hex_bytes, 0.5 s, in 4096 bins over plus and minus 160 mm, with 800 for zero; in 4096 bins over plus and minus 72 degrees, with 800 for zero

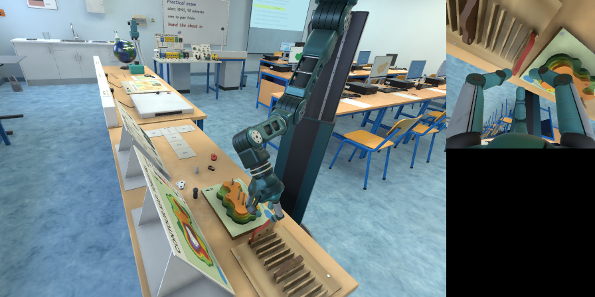R 170 489 492, 22 97 12, -49 0 87, 36, tips 0 -26 152, 23 13 152, -23 13 153. Base. Camera 1407, 3 49 87, 100 -7 0

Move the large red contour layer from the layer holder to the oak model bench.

7FB7CB81F7FB7F380BC26800800800800800800800800800800800800
